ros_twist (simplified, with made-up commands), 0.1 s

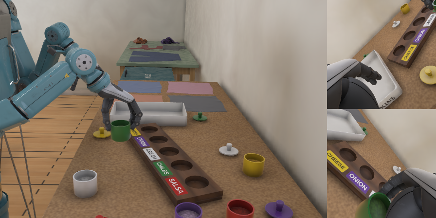R 535 -178 115, 0 0 -100, 94 34 0, 51, tips 15 13 124, 21 79 125, 4 80 125. L 395 110 148, 0 0 -100, -100 0 0, 96, tips 15 12 123, 21 -106 124, 4 -106 125. Base. Camera 612 -1038 458, 5 95 -32, 100 -5 3

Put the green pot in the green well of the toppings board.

right_twist: {linear: {x: 0.000, y: 0.000, z: 0.000}, angular: {x: 0.00, y: 0.00, z: 0.00}}
right_gripper: {position: 0.036}
right_thumb: {thumb_x: 0.000, thumb_y: 0.000, thumb_z: 0.000}
right_index: {index_x: 0.000, index_y: 0.000, index_z: 0.000}
right_middle: {middle_x: 0.000, middle_y: 0.000, middle_z: 0.000}
left_twist: {linear: {x: 0.000, y: 0.000, z: 0.000}, angular: {x: 0.00, y: 0.00, z: 0.00}}
left_gripper: {position: 0.096}
left_thumb: {thumb_x: 0.000, thumb_y: 0.000, thumb_z: 0.000}
left_index: {index_x: 0.000, index_y: 0.000, index_z: 0.000}
left_middle: {middle_x: 0.000, middle_y: 0.000, middle_z: 0.000}
cmd_vel: {linear: {x: 0.153, y: -0.131}, angular: {z: 0.45}}
